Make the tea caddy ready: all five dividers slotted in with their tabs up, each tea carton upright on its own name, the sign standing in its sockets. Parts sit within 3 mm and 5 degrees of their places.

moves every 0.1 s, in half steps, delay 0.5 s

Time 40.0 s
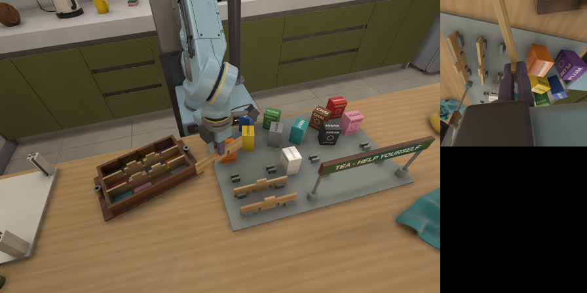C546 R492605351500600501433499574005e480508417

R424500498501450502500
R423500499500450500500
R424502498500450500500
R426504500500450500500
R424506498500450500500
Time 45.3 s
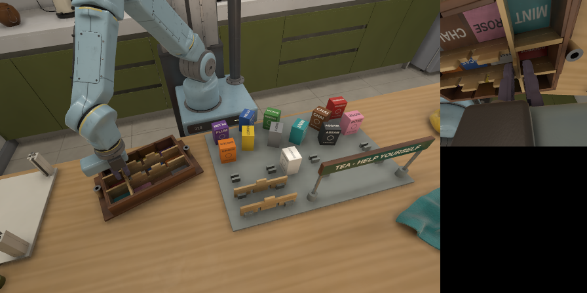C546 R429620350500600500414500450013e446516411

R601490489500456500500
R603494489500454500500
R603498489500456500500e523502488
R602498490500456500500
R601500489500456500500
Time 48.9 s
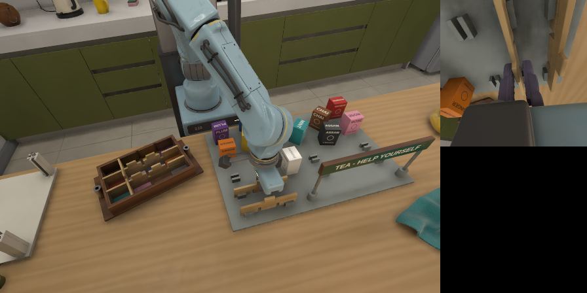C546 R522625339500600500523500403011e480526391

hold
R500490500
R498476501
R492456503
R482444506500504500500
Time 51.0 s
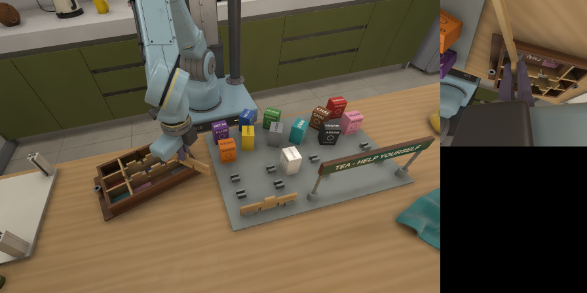C546 R468607351500600500440500420005e461508419

R464526509
R485524503501502502500
hold
R500504500
hold
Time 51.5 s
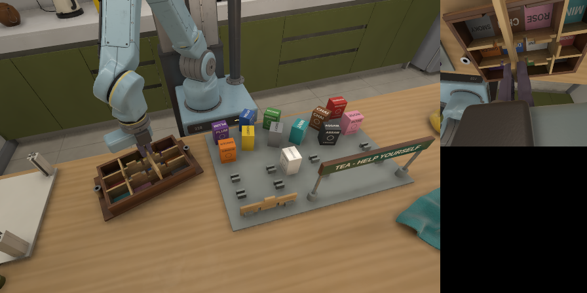C546 R444610357500600500415500448005e454509420

hold
R500502500
R500504500499500498500
R500506500
R500508500
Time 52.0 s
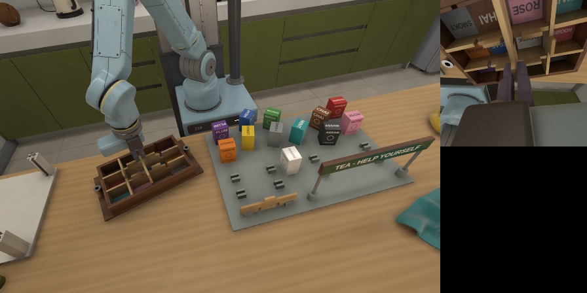C546 R440614357499600501414500450005e453510419

R500510500
R500510500
R500510500
R500510500
R500510500
R500510500
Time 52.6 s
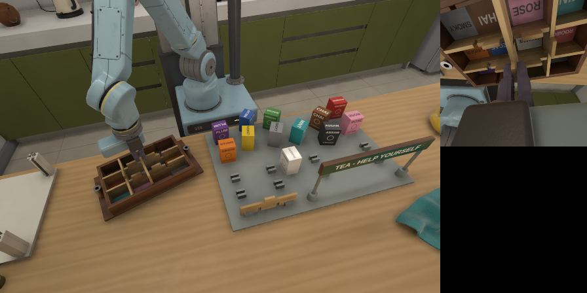C546 R440615357500600500414500450005e452510418

R500512500
R500512500
R500510500
R500510500
R500510500
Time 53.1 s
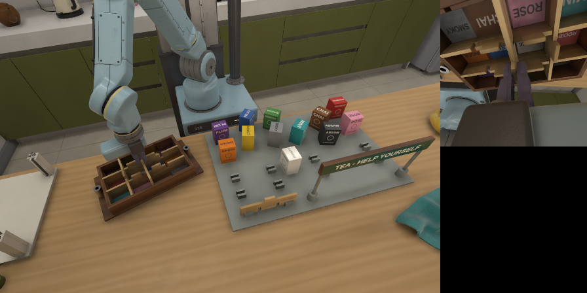C546 R440618357500600500414500450005e452511416

R500510500
R500510500
R500510500
R500510500
R500510500
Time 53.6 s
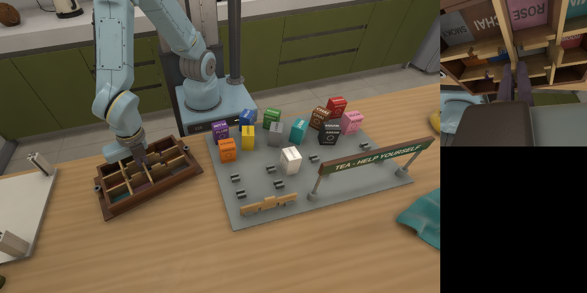C546 R440621357500600500414500450005e451513415

R500510500
hold
hold
R500500500500500500507
hold
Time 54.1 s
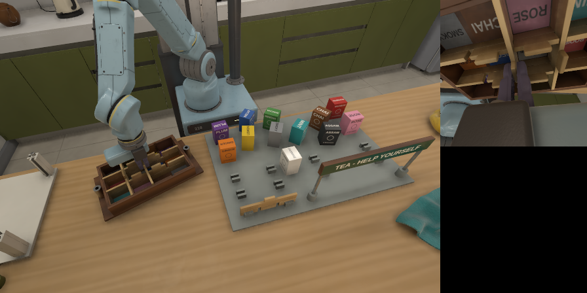C546 R440624357500600500414500450005e450514413

hold
hold
R500498500
R500490500
R503476500
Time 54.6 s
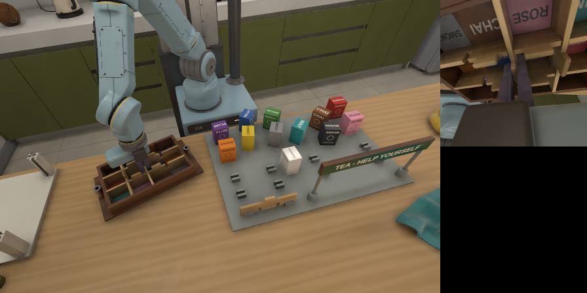C546 R440625357500600500414500450013e450514413

R506460498
R514452495500498500500
R539454486500490500500
R568460475500478500500
R591472466500464500500
R597482464500456500500
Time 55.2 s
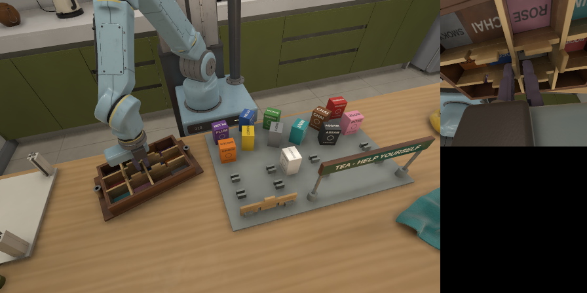C546 R441621357500600500414500450013e452512416

R601490462500452500500
R603494462500450500500e519514469
R603498462500450500500e519518464
R603498462500450500500
R605500464500452500500
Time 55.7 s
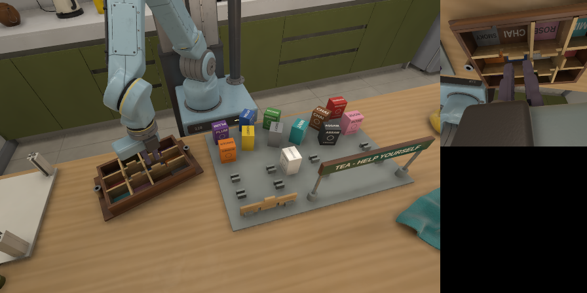C546 R457611351500600500425500434013e459510416

R602500463500452500500
R603502462500450500500
R602504463500452500500
R602508463500452500500
R596512465499456498500
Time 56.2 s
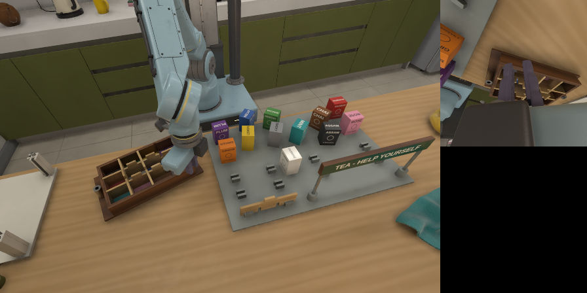C546 R485609341499600500463500407013e466515406

R585518468499466498500
R568522475500478500500
R541524485500488500500
R519522492
R505512496
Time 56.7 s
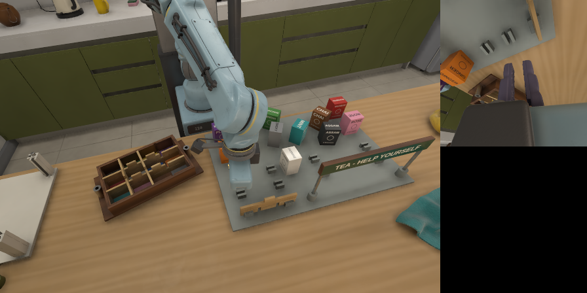C546 R512611331499600500508500400013e476524393

hold
hold
hold
R500510500
R498520501
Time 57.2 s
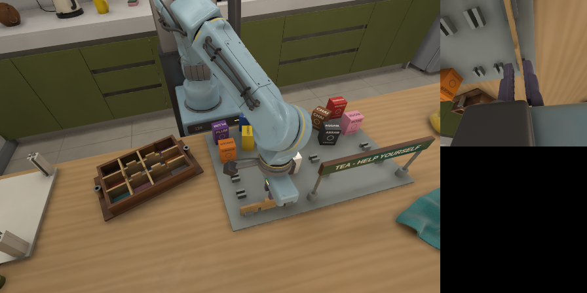C546 R525616326499600500523500403013e482531387

R499530498
R499534498
R500532497
R500522497
R502512499
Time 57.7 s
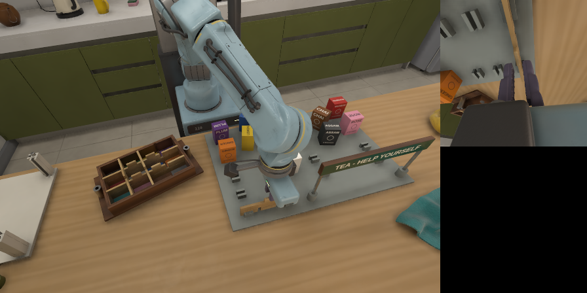C546 R525618327500600500523500403013e482531386

hold
R500500500
hold
R500500500500500500493
R500500500
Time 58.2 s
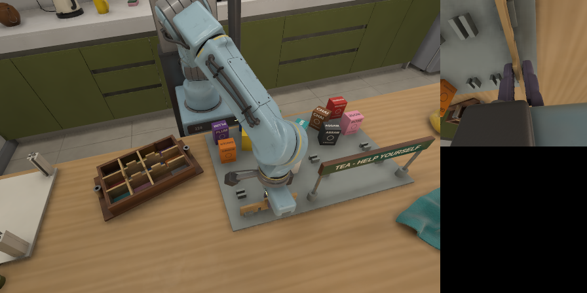C546 R525625326499600500522500403013e483534384

hold
R500500500500500500497
hold
hold
R500498500
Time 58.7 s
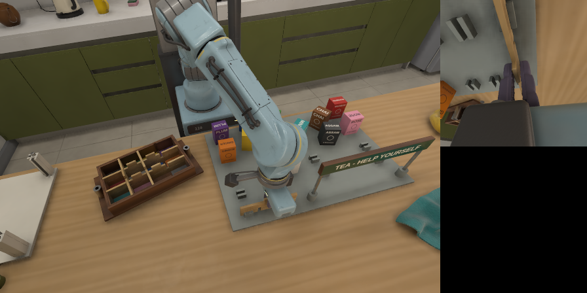C546 R525625326499600500523500403005e483534384

R500490500
R498478501
R492464506
R482456513500504500500
R459456525500514500500
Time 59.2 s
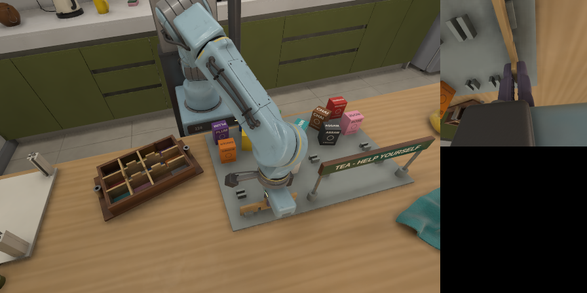C546 R525625326499600500523500403005e483534384

R437466533500526500500
R422476539500538500500e454456546
R416484544500546500500e456458549
R414490545502548499500
R415494547500548500500
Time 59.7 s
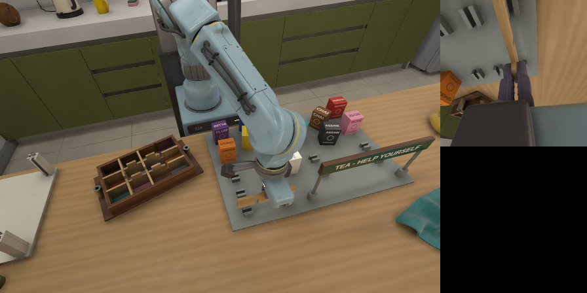C546 R521616329500600500518500402005e480528389

R414498545500548500500
R414498545500548500500
R416500544500548500500
R414500545501548502500
R414498545501546502500
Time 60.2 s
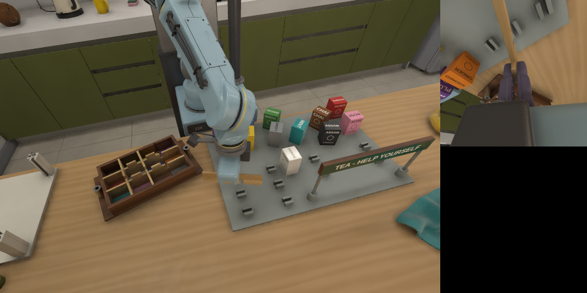C546 R498612340500600500477500403005e469517403

R414500545500548500500
R418500544500546500500
R422502542500542500500
R431502538500534500500
R445504530500522500500
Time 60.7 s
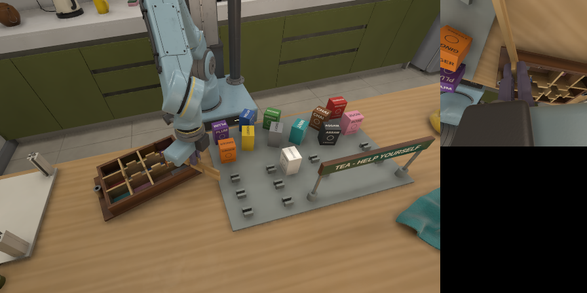C546 R475612353499600500437499423005e464509416

R464508519
R480510510503504500500
R492508503
R498502501500500500500
hold
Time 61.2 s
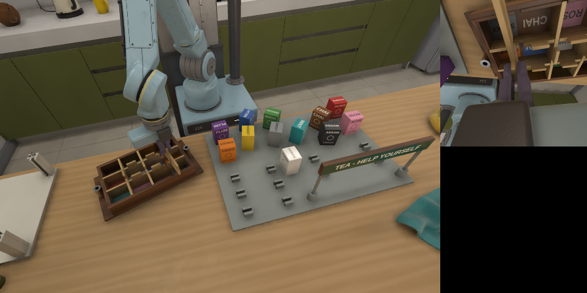C546 R456612363500600499414500449005e460506424

hold
hold
R500502500500498500500
R500504500
R500508500
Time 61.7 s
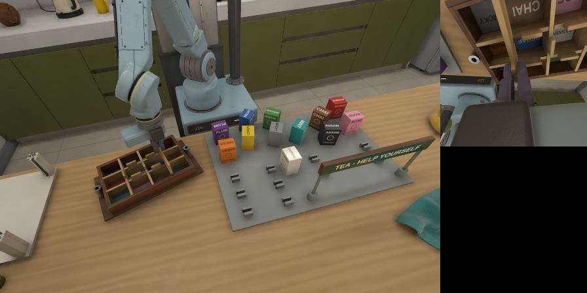C546 R453614365500600500413500450005e459506424

R500510500
R500510500
R500510500
R500510500
R500510500
R500510500
R500510500
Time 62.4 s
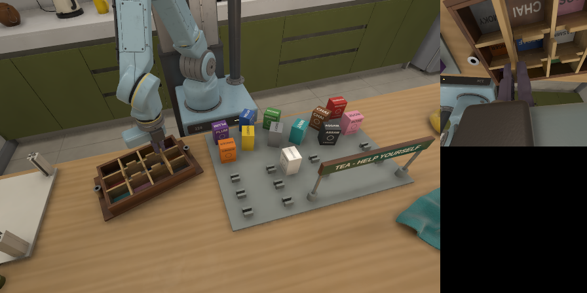C546 R453616365500600500414500450005e459507423

R500510500
R500512500
R500512500
R500510500
R498510501
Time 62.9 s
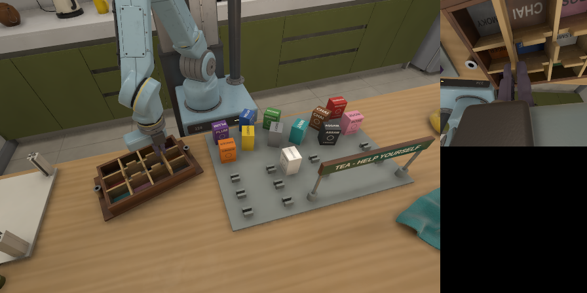C546 R453618365500600500414500450005e458508421

R498510501
R500510500
R500510500
R500510500
R500510500
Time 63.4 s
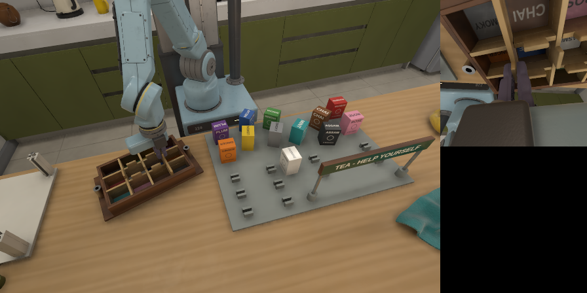C546 R453621365500600500414500450005e457509419

hold
hold
hold
R500500500500500500507
hold
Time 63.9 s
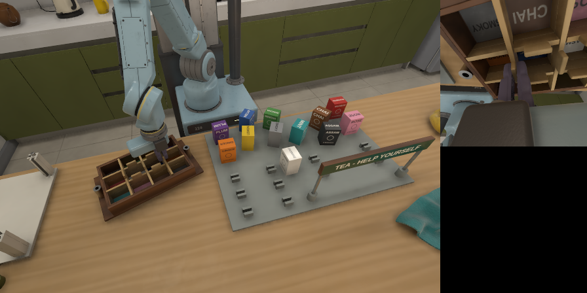C546 R453624365500600500414500450005e457510417

hold
hold
R500494500
R501484502
R504468502
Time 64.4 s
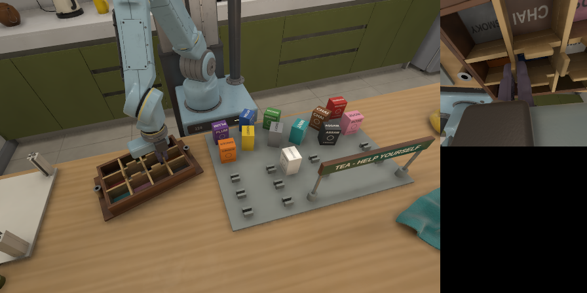C546 R453624365500600500414500450012e457510417

R508454504
R524450512500502500514
R552456527500506500500
R577468541500510500528
R588480550500514500500
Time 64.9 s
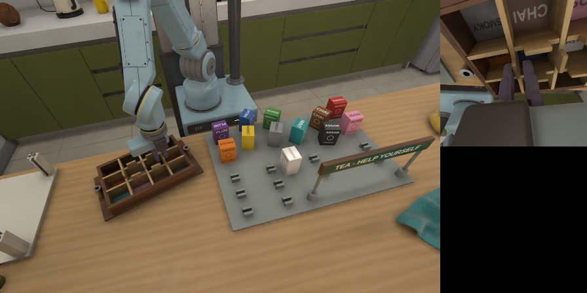C546 R453621365500600500414500450013e458509419

R592490552500516500523
R596496554502516499500
R596500554502514499500
R595502552500514500500
R587502548500514500500
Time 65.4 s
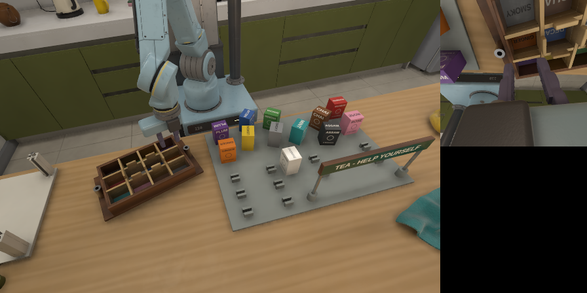C546 R468611373499600500410499456041e468502432

R575504542502512499500
R557506531
R535510517500502500500
R515508507
hold
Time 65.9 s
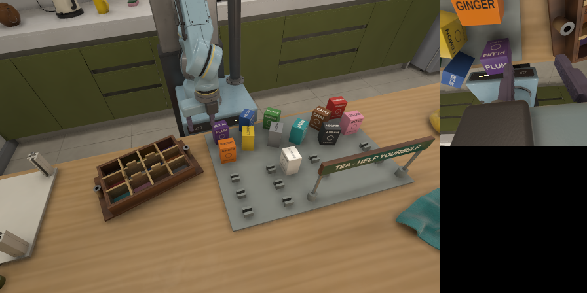C546 R494610387499600500405499469054e477500441

hold
hold
R500506500502502499500
R500514500
R500524500
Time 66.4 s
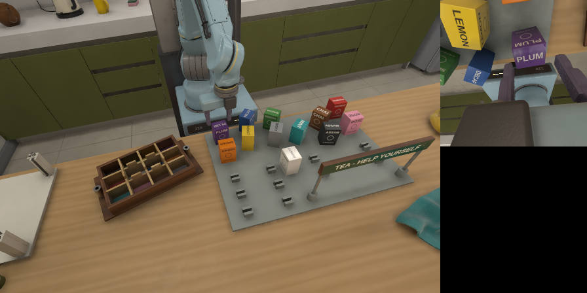C546 R502612392499600500404499472054e479500441

R500530500
R499526498
R497518500
hold
hold
R500500500
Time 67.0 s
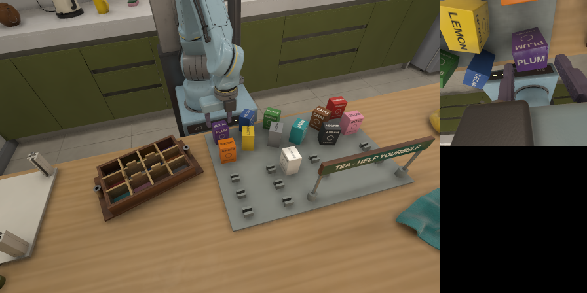C546 R502616392500600501404500473054e480501436

hold
R500500500500500500490
hold
hold
R500500500500500500496
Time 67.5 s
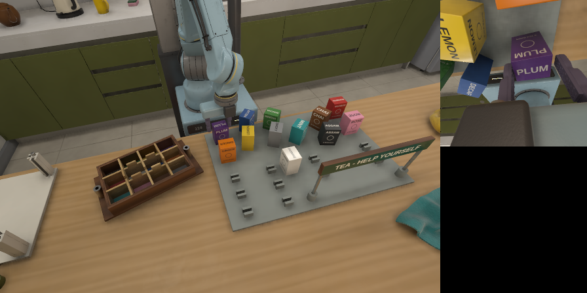C546 R502619392500600501404500473054e480501434

hold
hold
R500498500
R500488500
R497476500500502500500
R489458498500506500500
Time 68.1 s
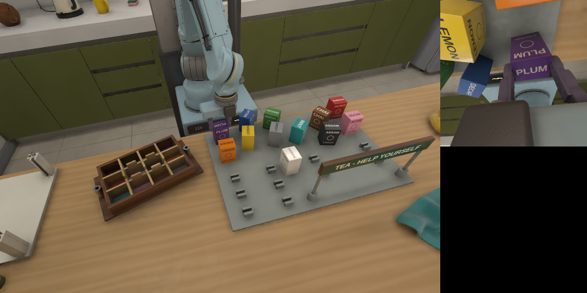C546 R502619392499600501404500473045e480501434

R481446494500510500500
R471450491500526500500
R467466489500542500500
R467478489500548500500
R469484491500550500500
R470488489500550500500
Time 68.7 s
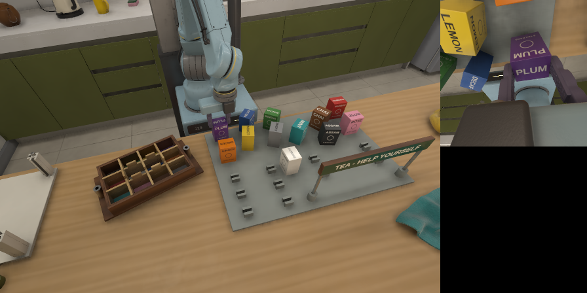C546 R500612391500600501403500476045e479499442

R470490489500552500500
R469492491500552500500
R470494492500550500500
R471496491500550500500
R471496491500550500500
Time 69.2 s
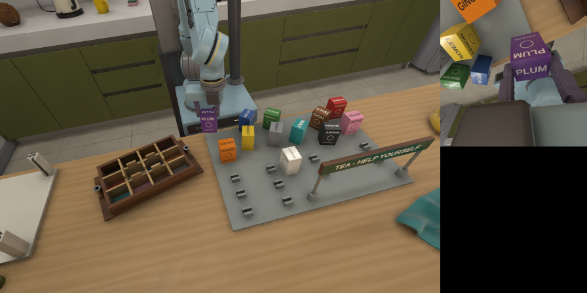C546 R492604389500600501401500515045e478498448

R469496491500550500500
R469498491498550501500
R470498489498552501500
R471498491500550500500
R471500491500550500500
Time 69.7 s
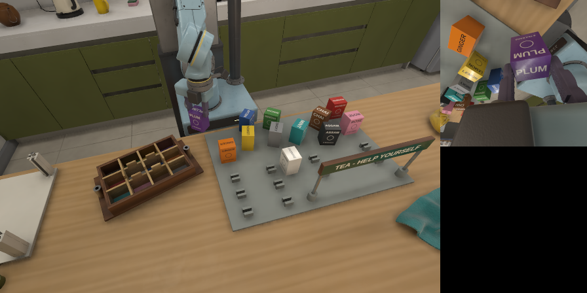C546 R484603386500600501420500560045e477498448

R470500489500550500500
R469500491500552500500
R470500492500550500500
R471500491500550500500
R471500491500550500500
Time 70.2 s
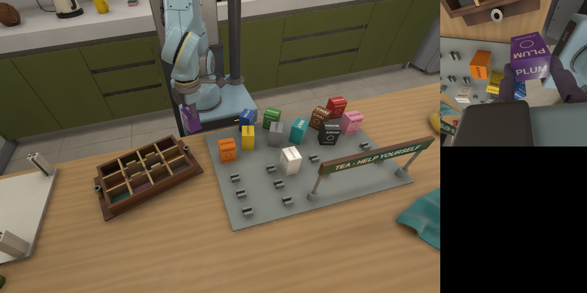C546 R475602384500600500456500590045e475498446

R469500491500550500500
R469500491500550500500
R471500491500550500500
R471502491498550501500
R470502492498552501500
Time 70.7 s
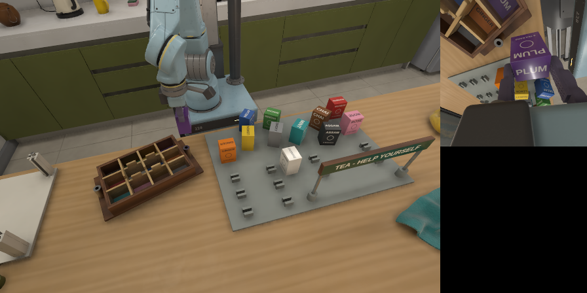C546 R467602381500600500503500600045e474499444

R470500489500550500500
R470500489500550500500e486502488
R470502492500550500500
R467502492500546500500
R467502489500540500500
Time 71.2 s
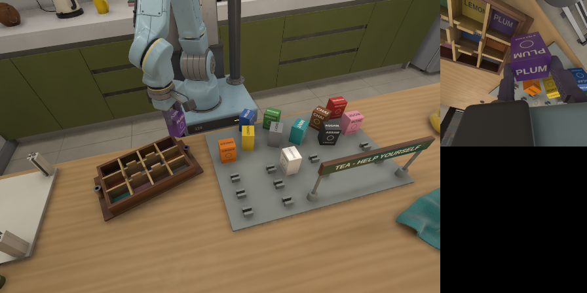C546 R459602379499600500549500587045e472500441

R474506492500524500500
R482510496500510500500
R490508497
hold
hold
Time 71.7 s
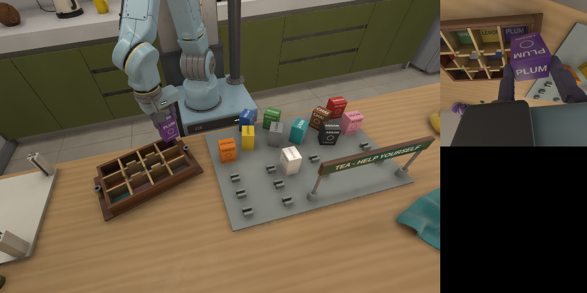C546 R451603376500600501582500557045e469501437

R500502500
R500510500
R500522500
R500532500
R500538500
R502540499
